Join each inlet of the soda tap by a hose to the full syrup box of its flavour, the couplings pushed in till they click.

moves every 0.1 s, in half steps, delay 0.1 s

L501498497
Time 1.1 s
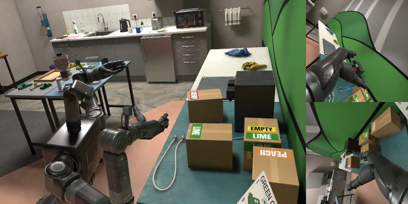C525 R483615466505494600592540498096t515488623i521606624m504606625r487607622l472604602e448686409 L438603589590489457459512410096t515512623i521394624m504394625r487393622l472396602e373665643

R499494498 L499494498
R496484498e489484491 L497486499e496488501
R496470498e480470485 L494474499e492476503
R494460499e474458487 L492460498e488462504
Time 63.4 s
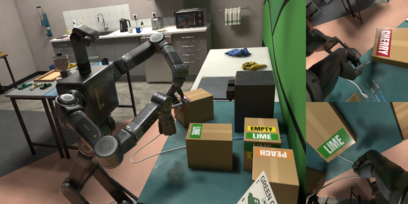C525 R501668527503553585508584447000t515546623i524550625m504547623r490543556l478542551e440642450 L517666588535594503583471452012t515469624i524442625m507442625r490457556l478458550e496589638

hold
hold
hold
hold
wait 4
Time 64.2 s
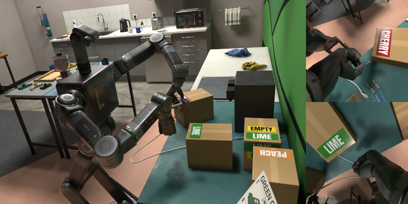C525 R501668527503553585508584447000t515546623i524550625m504547623r490543556l478542551e440642450 L517666588535594503583471452012t515469624i524442625m507442625r490457556l478458550e496589638

hold
hold
hold
hold
hold
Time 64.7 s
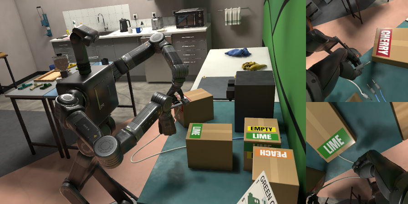C525 R501668527503553585508584447000t515546623i524550625m504547623r490543556l478542551e440642450 L517666588535594503583471452012t515469624i524442625m507442625r490457556l478458550e496589638

hold
hold
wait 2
Li498511495
hold
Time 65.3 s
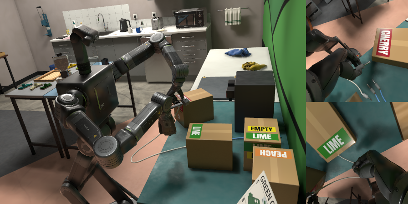C525 R501668527503553585508584447000t515546623i524550625m504547623r490543556l478542551e440642450 L517666588535594503583471452012t515469624i524442625m507442625r490457556l478458550e496589638

hold
hold
hold
hold
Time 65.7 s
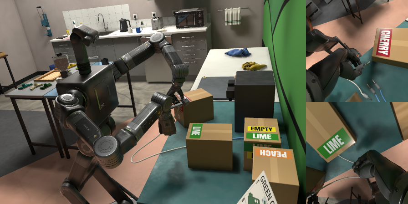C525 R501668527503553585508584447000t515546623i524550625m504547623r490543556l478542551e440642450 L517666588535594503583471452012t515469624i525443625m507442625r490457556l478458550e496589638

hold
hold
hold
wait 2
Lt505476491i497510496
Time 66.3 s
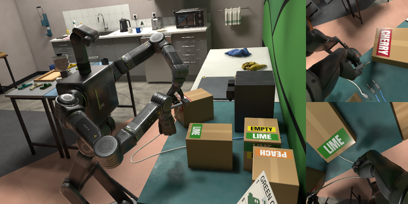C525 R501668527503553585508584447000t515546623i524550625m504547623r490543556l478542551e440642450 L517666588535594503583471452012t515469624i525443625m507442625r490457556l478458550e496589638

hold
hold
hold
hold
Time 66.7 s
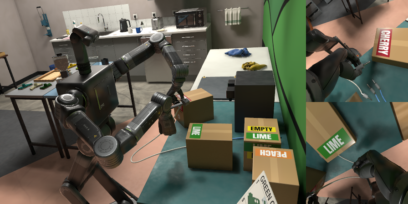C525 R501668527503553585508584447000t515546623i524550625m504547623r490543556l478542551e440642450 L517666588535594503583471452012t515469624i524442625m507442625r490457556l478458550e496589638

hold
hold
hold
hold
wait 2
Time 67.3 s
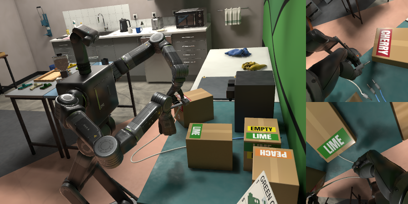C525 R501668527503553585508584447000t515546623i524550625m504547623r490543556l478542551e440642450 L517666588535594503583471452012t515469624i523442625m507442625r490457556l478458550e496589638

hold
hold
hold
hold
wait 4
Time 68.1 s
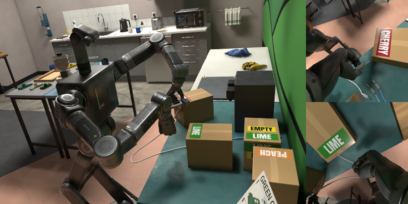C525 R501668527503553585508584447000t515546623i524550625m504547623r490543556l478542551e440642450 L517666588535594503583471452012t515468624i523442625m507442625r490457556l478458550e496589638

hold
hold
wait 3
Lt503477491
hold
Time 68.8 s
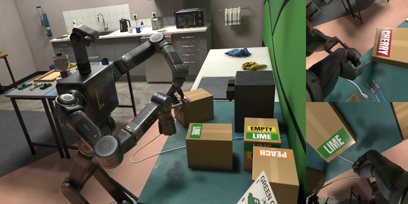C525 R501668527503553585508584447000t515546623i524550625m504547623r490543556l478542551e440642450 L517666588535594503583471452012t515468624i523442625m507442625r490457556l478458550e496589638

hold
hold
hold
hold
hold
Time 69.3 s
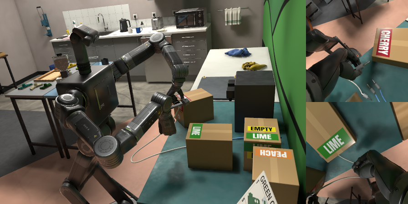C525 R501668527503553585508584447000t515546623i524550625m504547623r490543556l478542551e440642450 L517666588535594503583471452011t515468624i523442625m507442625r490457556l478458550e496589638

hold
hold
hold
hold
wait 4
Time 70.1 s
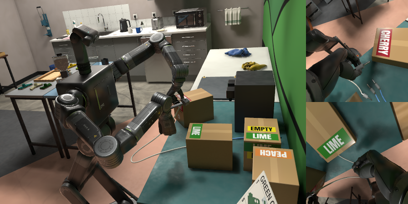C525 R501668527503553585508584447000t515546623i524550625m504547623r490543556l478542551e440642450 L517666588535594503583471452011t515468624i523442625m507442625r490457556l478458550e496589638

hold
hold
hold
hold
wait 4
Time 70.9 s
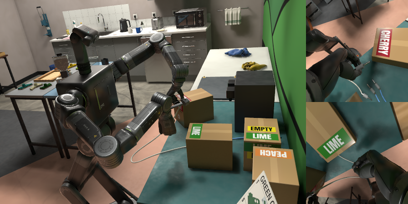C525 R501668527503553585508584447000t515546623i524550625m504547623r490543556l478542551e440642450 L517666588535594503583471452011t515468624i523442625m507442625r490457556l478458550e496589638

hold
hold
hold
hold
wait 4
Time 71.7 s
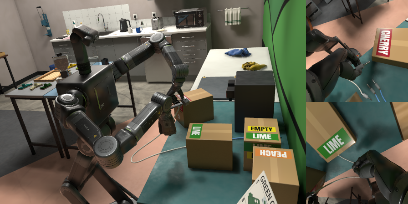C525 R501668527503553585508584447000t515546623i524550625m504547623r490543556l478542551e440642450 L517666588535594503583471452011t515468624i523442625m507442625r490457556l478458550e496589638

hold
hold
hold
hold
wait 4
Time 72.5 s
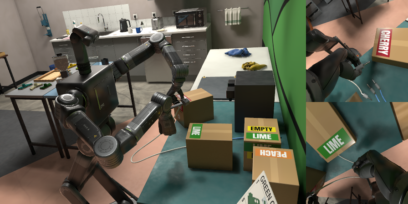C525 R501668527503553585508584447000t515546623i524550625m504547623r490543556l478542551e440642450 L517666588535594503583471452011t515468624i523442625m507442625r490457556l478458550e496589638

hold
hold
Li499510497
hold
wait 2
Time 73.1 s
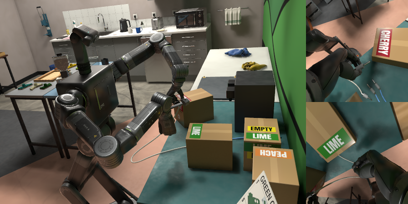C525 R501668527503553585508584447000t515546623i524550625m504547623r490543556l478542551e440642450 L517666588535594503583471452011t515468624i524442625m507441625r490457556l478458550e496589638

hold
hold
hold
R499498498
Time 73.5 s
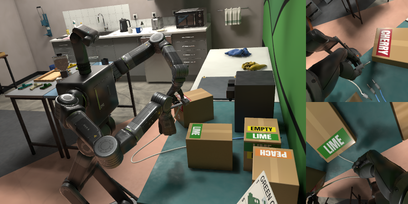C525 R501668527503553585508584447000t515546623i524550625m504547623r490543556l478542551e440642450 L517666588535594503583471452011t515468624i525442625m507441625r490457556l478458550e496589638

R499498496 L499498498 B499501500
R499498496 L499498496 B499503499
R499498496 L498496494 B498504499
R501498494 L498498494 B498504499
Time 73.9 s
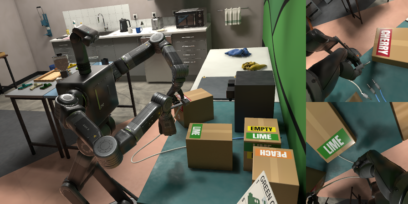C525 R501668527503553585508584447000t515546623i524550625m504547623r490543556l478542551e440642450 L517666587535594503582471451011t515468624i525442625m507441625r490457556l478458550e496589639

R502498492 L499498491 B497505498
R501498487500498500500 L499498488 B497507498
R503498486 L501498487500498500500 B496507498
R503498486 L502498489 B496508498
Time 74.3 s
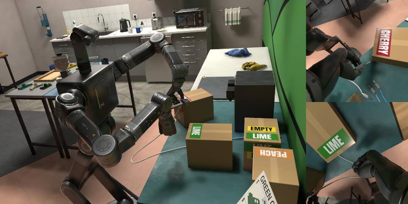C525 R501668527502553585508584447000t515546623i524550625m504547623r490543556l478542551e438642452 L517666587535594503582471451011t514468624i525442625m507441625r490457556l478458550e497589639

R501498484 L500498486 B495509497
R503498483 L500498483t505478492i497511496m499512494 B495510497
R505498482500498500500 L502498482499498498500 B494510497
R506498481 L502496482 B494511497
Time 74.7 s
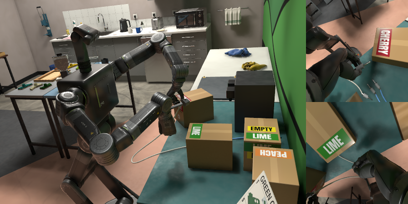C525 R501668527503553585508584447000t515546623i524550625m504547623r490543556l478542551e436642455 L517666587535594503582471451011t515468624i524442625m507441625r490457556l478458550e498589639

R505498479 L501498480500498500500 B494512496
R505496479 L502498479 B494512496
R507496478500498500500 L504498478498498501500 B493513496
R506498477 L502498479 B493513496
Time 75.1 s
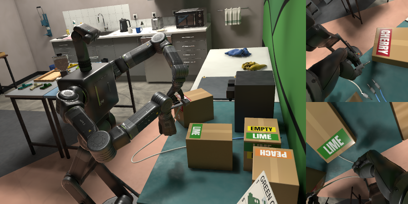C525 R501668526503553585508584447000t515546623i524550625m504547623r490543556l478542551e433641459 L517666587535594503582471451011t515468624i524442625m507441625r490457556l478458550e499590639

R505498475499498498500 L501498477 B493514496
R505498475 L503498476499498498500 B492514496
R506498474500498500500 L503498476 B492515495
R506498474 L503498476500498500500 B492515495
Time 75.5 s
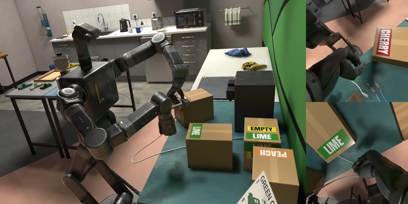C525 R501668526503553585509584447000t515546623i524550625m504547623r490543556l478542551e429641464 L517666587535594503582470452011t515468624i524442625m507442625r490457556l478458550e499590640

R508498473 L502496474500498500500 B492516495
R509498474500498500500 L503498473 B492515496
R508498473 L503498473 B492516495
R506496474499498498500 L505498475500498500500 B492516495
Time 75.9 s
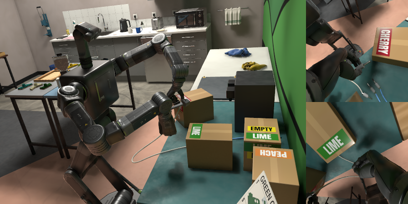C525 R501668526503553585508584447000t515546623i524550625m504547623r490543556l478542551e425640472 L517666587535594503582471451011t515468624i524442625m507442625r490457556l478458550e500591640

R506498474 L503498473 B492516495
R507498475500498500500 L502498474500498500500 B492515496
R508498473 L502498474499498498500 B491515495
R508498473500498500500 L505496475 B492515495
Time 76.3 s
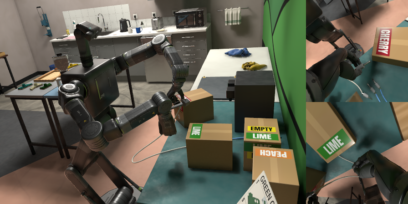C525 R501668526503553585508584447000t515546623i524550625m504547623r490543556l478542551e423639477 L517666587535594503582471451011t515468624i524442625m507442625r490457556l478458550e499592640

R506498474 L503496476499498498500 B492515495
R507498475 L503498476 B492515496
R508498477500498500500 L503500476498498501500 B492515496
R507496478 L502498479 B493514496
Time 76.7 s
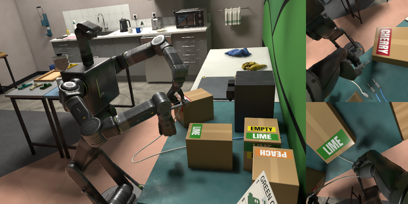C525 R501668526503553585508584447000t515546623i524550625m504547623r490543556l478542551e420638485 L517666587535594503582470451011t515468624i524442625m507442625r490457556l478458550e499594640

R507498478 L504498478500498500500 B493514496
R506498477497498499500 L504498478 B493513496
R505498479 L501498480 B493512496
R505496482 L500498483500498500500 B494512496
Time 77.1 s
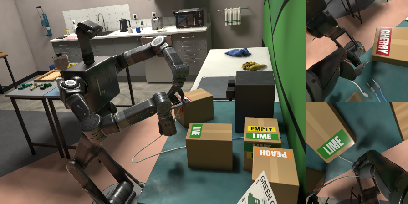C525 R501668526503553584509584447000t515546623i524550625m504547623r490543556l478542551e420638490 L517666587535594503582471451011t515468624i524442625m507442625r490457556l478458550e498595640

R505498482 L500498483 B494512496
R506498484500498500500 L503498483 B495511497
R505498487 L503498486 B495509497
R503498486 L503496486499498498500 B495509497
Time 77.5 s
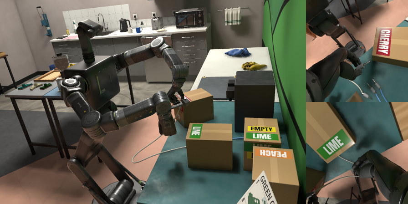C525 R501668526503553585508584447000t515546623i524550625m504547623r490543556l478542551e419637496 L517666587535594503582471451011t515468624i524442625m507442625r490457556l478458550e497597640

R501498487 L501498487 B495508497
R500496490 L499498491 B496507498
R502496492 L500498493 B497506499
R503498493 L502498492 B498506499
